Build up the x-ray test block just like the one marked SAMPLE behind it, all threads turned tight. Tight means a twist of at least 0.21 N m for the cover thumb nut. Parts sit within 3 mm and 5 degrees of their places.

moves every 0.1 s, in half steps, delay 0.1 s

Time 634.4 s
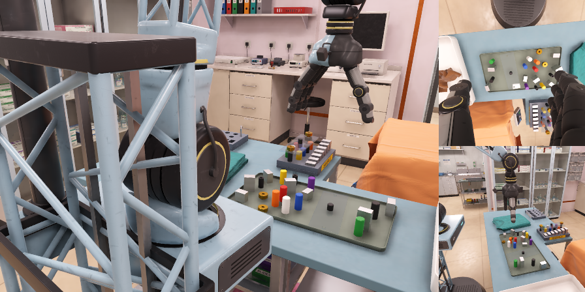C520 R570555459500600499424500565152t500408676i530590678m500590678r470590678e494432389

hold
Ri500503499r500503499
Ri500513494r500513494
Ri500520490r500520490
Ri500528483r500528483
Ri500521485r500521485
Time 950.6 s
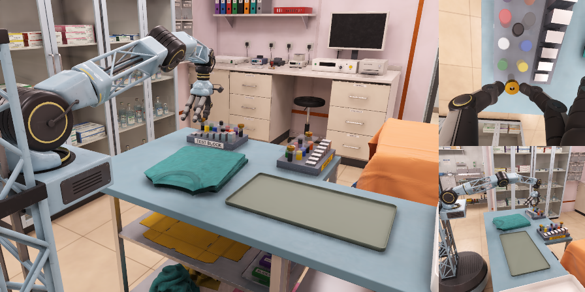C520 R482614653497600495454495411027t500474676i530625657m500524678r470625657e455526545

R500500500500512500500t500503499m500494499
R500500498500532500500t500507497i500497503m500486496r500496503
R500500498500558500500t500512495i500492506m500478492r500492506
R500500498500580502500t500514494i500492507m500478491r500492506e484478503
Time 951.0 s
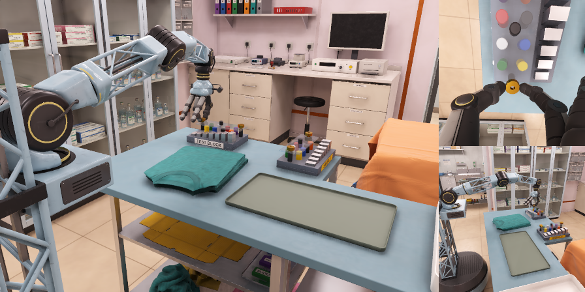C520 R482614653497600496446495416024t500476676i530624657m500524678r470624658e455525545

R500500498500594502500t500515494i500492506m500478491r500492506e465468512
R500498498500596502500i500492506m500478492r500492506
R500498500500594500500t500514495i500492506r500492505
R500498500500592502500i500492505r500492505
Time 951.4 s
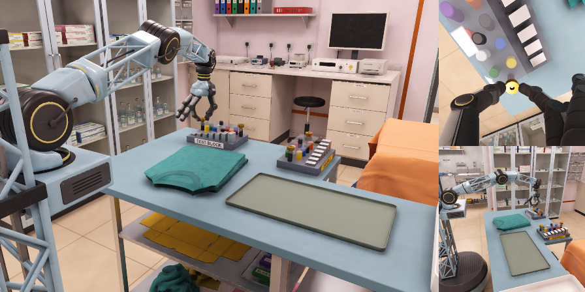C520 R482614653495600498408495462022t500477675i530614666m500522678r470613666e450520546

R500498500500590502500t500514495i500492505r500492505
R500498498500590502500i500495503r500492505
R500498498498590500500i500494503r500492505
R500498500498592500500r500492504
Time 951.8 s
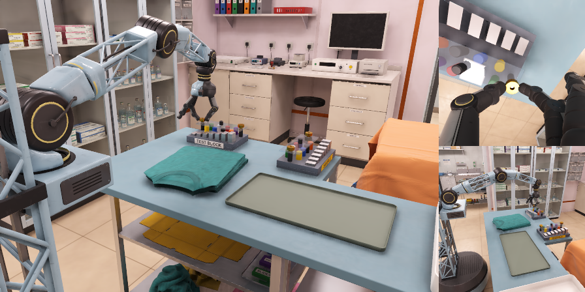C520 R482614653495600502403495525022t500477675i530605672m500523678r470604672e449516545

R500500500500592502500
R500498500502592502500i500496502
R500498500500590500500i500496502r500498501
R498500500500590500500e467484510
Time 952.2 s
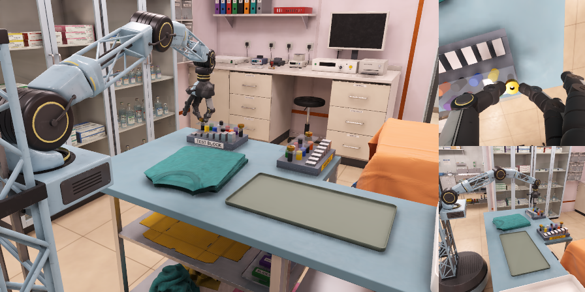C520 R482614652497600504438495578022t500477675i530600674m500522678r470596676e445512545

R500500500500592500500
R500498500500592502500i500498501
R500500500500592502500
R500500500500592500500
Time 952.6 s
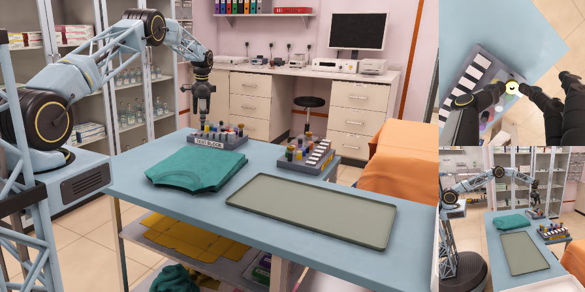C520 R482614652500600505498495600022t500477675i530597676m500522678r470595676e439509547

R500500502500592500500
R500500502500590500500
R500500500500590502500
R500500500500592500500
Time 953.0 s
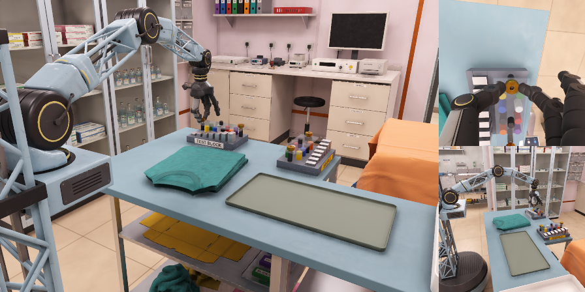C520 R481614653503600504558495581022t500476676i530596676m500522678r470595676e433509549

R502500500498592500500
R502500502498586500500
R502500500500572502500
R502500500500552500500t500509497m500487495
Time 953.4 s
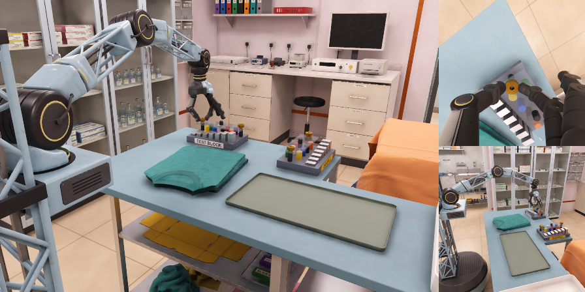C520 R481614653505600501595495531022t500476676i530596676m500522678r470595676e429512552

R502500500500526500500t500502500m500498500
Rt500499500m500501500
hold
Rt500500499m500501499
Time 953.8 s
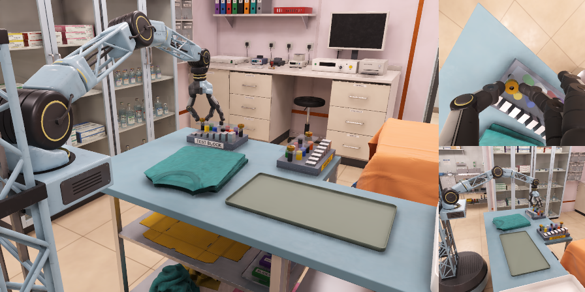C520 R481614653505600500600495507025t500475676i530596676m500523678r470595676e428513553

R500500500500500500500t500500499m500501500
Rt500497499m500504500
Rt500495500i500513493m500505500r500513493
Rt500494500i500517490r500517491
Rt500497500i500516490r500520487
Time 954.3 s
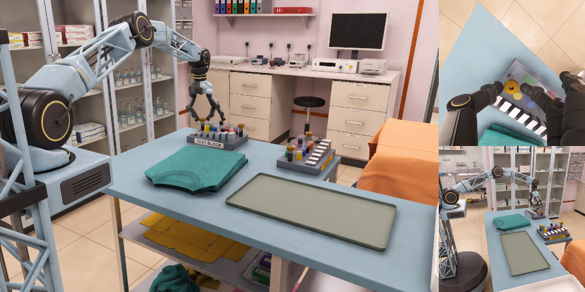C520 R482614653505600500600495507033t500471675i530602673m500527678r470601673e428513553

R500500498500492500500i500515489r500516489
R500498498500474500500i500513490r500513490
R502496498500452500500i500510492
R502496500500428498500r500504496
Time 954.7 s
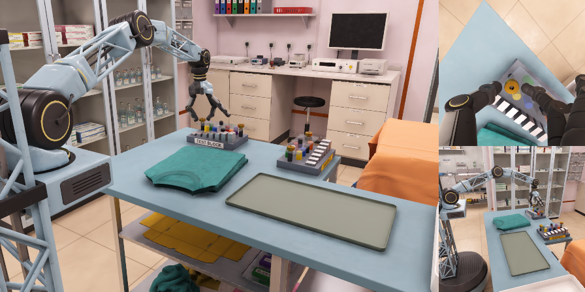C520 R482614653505600501598495519037t500469675i530621660m500529678r470622660e428513552

R500498500502414498500i500503498
R498500500500408500500
R500500498500408500500
R502500500500408500500
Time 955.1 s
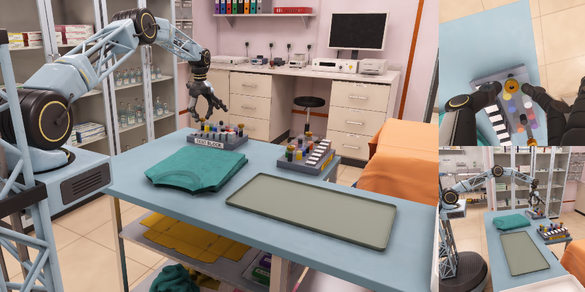C520 R482613653504600503570495571037t500469675i530625657m500529678r470624657e432510550

R500498500502410500500
R500498500500410500500
R502500500500410498500
R502500500500408498500
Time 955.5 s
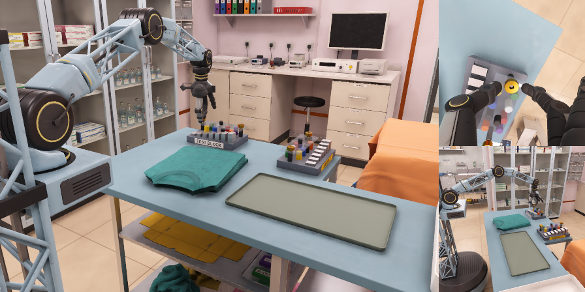C520 R482613653501600505514495599037t500469675i530625657m500529678r470624657e437509547

R502498500500408500500
R500500500500408500500
R502504500500410500500
R500502500500410500500
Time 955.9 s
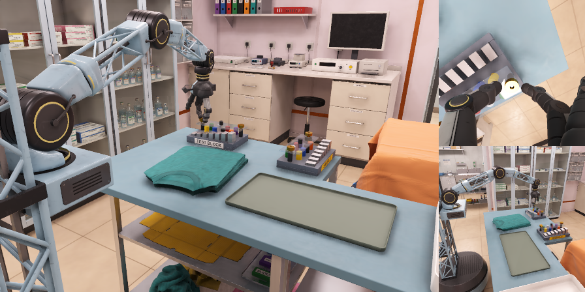C520 R482614653497600504444495583037t500469675i530625657m500529678r470624657e444511545

R502500500500408500500
R500500500500414500500
R500500500500430500500
R500500500500450500500
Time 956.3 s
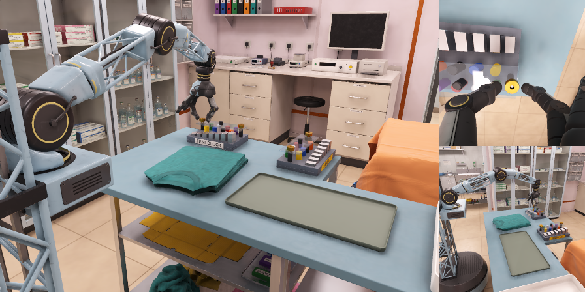C520 R482614653495600502410495542037t500469675i530625657m500529678r470624657e447514545

R500500502500474500500
hold
hold
R500500498
